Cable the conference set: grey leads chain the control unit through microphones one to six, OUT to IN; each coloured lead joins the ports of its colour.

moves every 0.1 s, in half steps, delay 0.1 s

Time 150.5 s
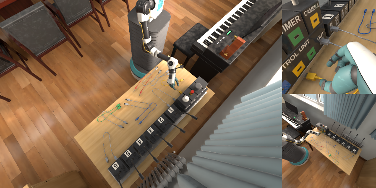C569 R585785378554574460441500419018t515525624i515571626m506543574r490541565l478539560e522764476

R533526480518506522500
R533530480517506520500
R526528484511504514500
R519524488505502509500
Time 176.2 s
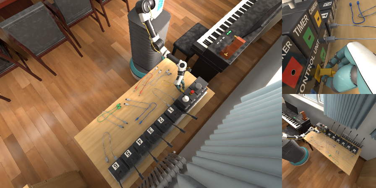C569 R597786372548564439419505441003t513535624i515562626m507545563r489543556l478542551e541757474

R509496497502502496500t507523491i505475489
R511496495503506494500t507524490i505474488
R513496493504510493500
R514494492504512493500i505474489
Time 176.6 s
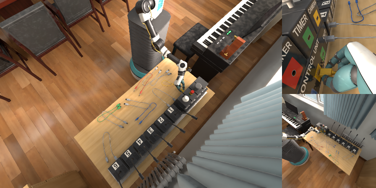C569 R597786372547564439417508444003t513536623i515562625m507545563r489543556l478542551e542755473

R516494490504512493500
R517494489504512493500
R517494489504512493500
R514494489503510494500t505523491
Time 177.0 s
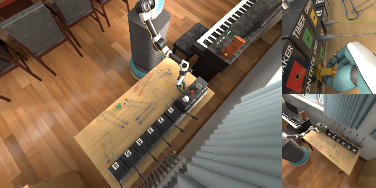C569 R598786371544564437413513452003t512536623i515563625m507545563r489543556l478542551e546752472

R512494492
R511496495500502497500
hold
hold
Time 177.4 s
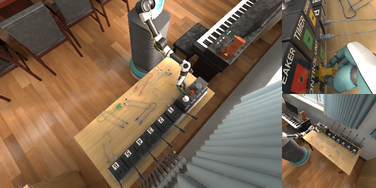C569 R599786371543565437412514455002t510537623i515563625m507545563r489543556l478542551e548751471

R504496496t507517494i504479493
R500496497t502506498i501493498
R496496498t500499500i500501500
R494494500t500497500i499503500
R490486504t501495500i500505500
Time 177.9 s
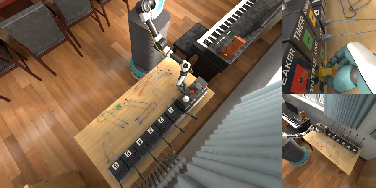C569 R599786370544564437412515454005t509535623i515565626m507545563r489543556l478542551e547752471

R484472512500502500500t504491501i500506500m500499505r500498504l501499504
R470450529t505490501i500502500m500499506l500499503
R455436540499500501500t504494501m500500506r500498506l501498505
R432446524498498504500t502498501m500500506l500499503
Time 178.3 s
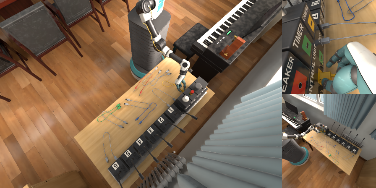C569 R595780373543564437412515455017t513525624i515570626m507544568r490541559l478540554e542756474

R414464497500496506500m499500505r500500504
R403486468500496508500m499499503l501500502
R401496454500496508500m500500502r500500502
R404500448500496508500r500500502l501500502
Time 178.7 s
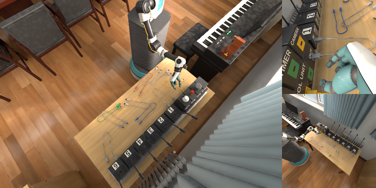C569 R578775372542566438413511453017t515524625i515569626m506543573r490541564l478539557e527760471

R404498448500494508500l500500502
R404498448500494508500r500499501
R405498450500496508500
R422498459498498507500
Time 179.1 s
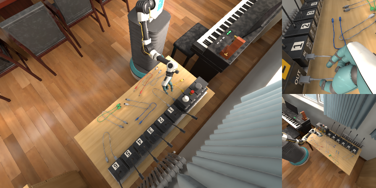C569 R560776361541568439414507449017t515524625i515569626m507543574r490540566l478539559e511759463

R440498469500498506500
R468498484
hold
R499496501499500501500
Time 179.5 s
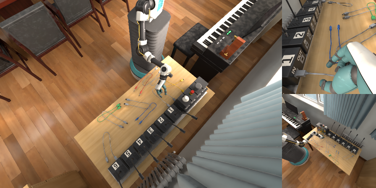C569 R550776355540569440414504448017t515524625i515569626m507543574r490540566l478539559e505757460

hold
hold
hold
B500499500
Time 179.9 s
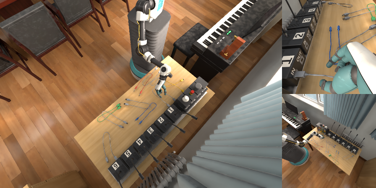C569 R550776355539569439414503448017t515524625i515569626m507543574r490540566l478539559e505757460

B501495499
B501489498
B502483497
B503477496
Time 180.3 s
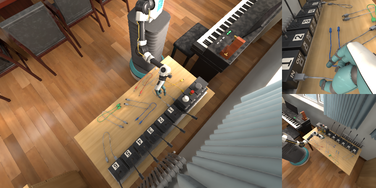C569 R547776352539569439414503449017t515524625i515569626m507543574r490540566l478539559e503757457

B504472494
B504467493
B505462492
B505458492
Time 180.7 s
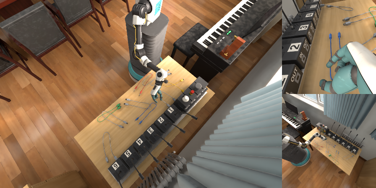C569 R537776340538569438413503451017t515524625i515569626m507543574r490540566l478539559e495757446

B506453491
B506450491
B507446490
B506444489
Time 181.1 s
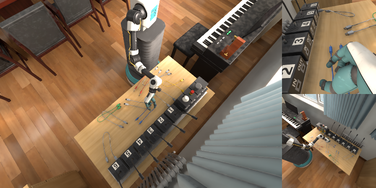C569 R522776321536569437412503453017t515524625i515569626m507543574r490540566l478539559e482757428

B507442488
B507440488
B508438488
B507438488
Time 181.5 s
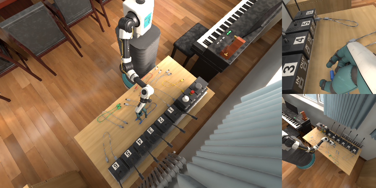C569 R502776300534569436410503456017t515524625i515569626m507543574r490540566l478539559e466757408

B507438488
B507439488
B507441488
B507443489
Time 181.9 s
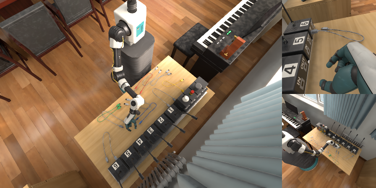C569 R481776278532569435409503459017t515524625i515569626m507543574r490540566l478539559e449757388

B507444489
B507447490
R500496503 B506450490
B505454491
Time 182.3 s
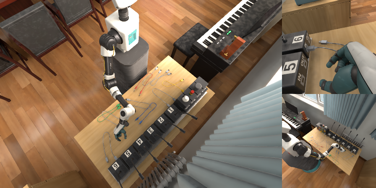C569 R462776260530569434408503462017t515524625i515569626m507543574r490540566l478539559e433757371

B505458492
B505463493
B504468494
B503473495
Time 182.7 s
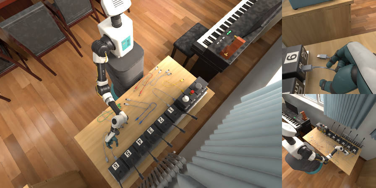C569 R448776248528569434407503464017t515524625i515569626m507543574r490540566l478539559e422757359

B503478496
B502484497
B501491498
hold
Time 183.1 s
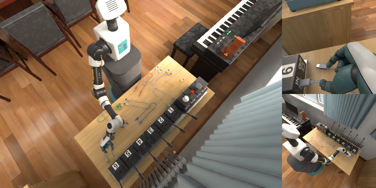C569 R442776242528569433407503465017t515524625i515569626m507543574r490540566l478539559e416757354

hold
hold
hold
hold
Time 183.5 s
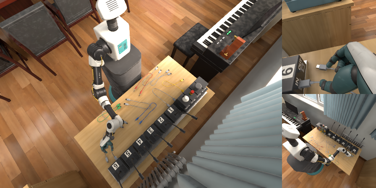C569 R442776243528569433407503465017t515524625i515569626m507543574r490540566l478539559e417757354

hold
hold
hold
hold
hold
